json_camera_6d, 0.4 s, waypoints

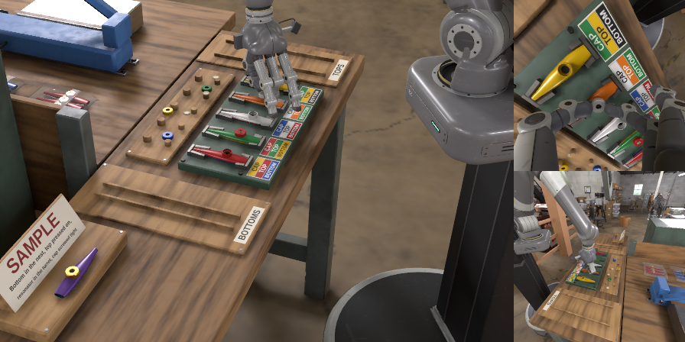R 18 -181 1806, 7 88 47, 45 40 -80, 17, tips 0 -23 158, 30 95 176, 0 18 160, -30 95 176. Base. Camera 976, 1 -80 -60
{"arm": {"position": [0.018, -0.181, 1.806], "rotation": [0.889, -0.269, 0.371, 0.453, 0.397, -0.798], "gripper": 0.017, "thumb": [0.000, -0.023, 0.158], "index": [0.030, 0.095, 0.176], "middle": [0.000, 0.018, 0.160], "ring": [-0.030, 0.095, 0.176]}, "base": [0.000, 0.000, 0.000]}

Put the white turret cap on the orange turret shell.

{"arm": {"position": [0.019, -0.174, 1.811], "rotation": [0.889, -0.269, 0.371, 0.453, 0.398, -0.797], "gripper": 0.003, "thumb": [0.000, -0.017, 0.155], "index": [0.030, 0.094, 0.176], "middle": [0.000, 0.009, 0.156], "ring": [-0.030, 0.095, 0.176]}, "base": [0.000, 0.000, 0.000]}
